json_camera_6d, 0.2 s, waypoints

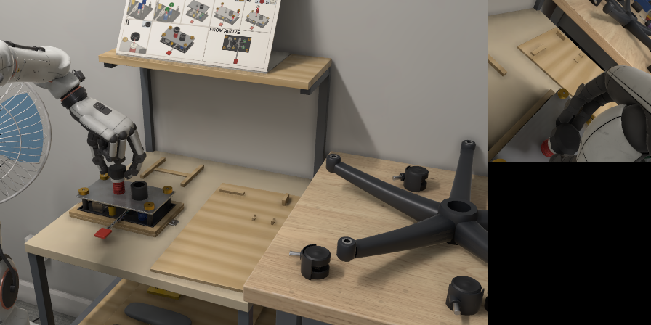R -318 14 1476, -1 90 43, 98 9 -16, 47, tips 22 32 177, 34 101 178, 9 100 178, -14 59 83, -32 58 75. Base. Camera 785, 1 -90 -44
{"arm": {"position": [-0.318, 0.014, 1.476], "rotation": [0.185, -0.425, 0.886, 0.983, 0.090, -0.161], "gripper": 0.047, "thumb": [0.022, 0.032, 0.177], "index": [0.034, 0.101, 0.178], "middle": [0.009, 0.100, 0.178], "ring": [-0.014, 0.059, 0.083], "little": [-0.032, 0.058, 0.075]}, "base": [0.000, 0.000, 0.000]}

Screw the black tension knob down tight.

{"arm": {"position": [-0.318, 0.014, 1.473], "rotation": [-0.521, -0.376, 0.767, 0.854, -0.216, 0.474], "gripper": 0.047, "thumb": [0.022, 0.032, 0.177], "index": [0.034, 0.101, 0.178], "middle": [0.009, 0.100, 0.177], "ring": [-0.014, 0.058, 0.089], "little": [-0.029, 0.054, 0.083]}, "base": [0.000, 0.000, -0.001]}
